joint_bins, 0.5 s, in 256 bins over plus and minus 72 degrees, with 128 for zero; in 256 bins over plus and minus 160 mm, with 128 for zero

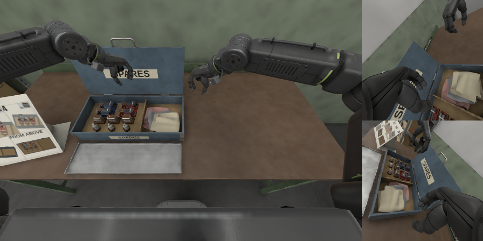R joints 96 42 -96 106 83 -51 18, 530 -64 289, 0 0 -100, 65 76 0, 31, tips 13 17 104, 20 61 106, 5 61 105, -8 34 55, -18 33 50. L joints 108 60 -107 104 92 -50 11, 551 216 318, 0 0 -100, -82 58 0, 31, tips 13 -18 105, 20 -61 105, 5 -61 105, -8 -33 55, -18 -33 50. Torso joints 799. Base. Head 0 55. Camera 127 1 658, 57 0 -82, 0 -100 0

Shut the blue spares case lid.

128 134 127 134 125 128 131 97 128 128 128 128 128 128 128 128 128 128 128 128 128 128 128 131 128 130 125 122 128 139 143 128 134 128 128 122 128 128 123 128 128 128 128 128 128 128 128 128 128 128 128 128
